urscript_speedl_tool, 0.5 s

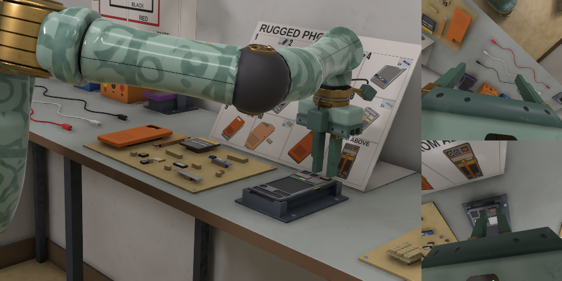R 221 380 1133, 0 100 1, 69 1 -72, 21. L -306 122 1540, 1 100 0, -93 1 37, 110. Camera 429, 1 29 96, 100 -4 0

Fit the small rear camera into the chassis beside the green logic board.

speedl(in_tool([-0.088, -0.182, -0.026, 0.00, 0.00, 0.08]), a=5) # right
rq_move(215) # right
speedl(in_tool([0.000, 0.000, 0.000, 0.00, 0.00, 0.00]), a=5) # left
rq_move(0) # left
